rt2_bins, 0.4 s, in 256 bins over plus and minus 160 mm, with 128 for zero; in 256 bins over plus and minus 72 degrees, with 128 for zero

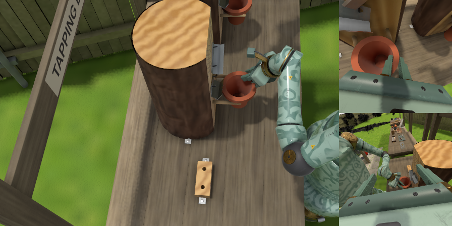R 464 -96 532, -17 91 -37, 98 20 5, 110. L 450 35 175, 59 -16 -79, -32 -95 -5, 17. Base. Camera 320 789 1384, 25 -41 -88, -95 -28 -14

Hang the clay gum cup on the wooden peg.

0 128 128 128 128 128 128 0 145 131 125 128 128 128 255 128 128 128
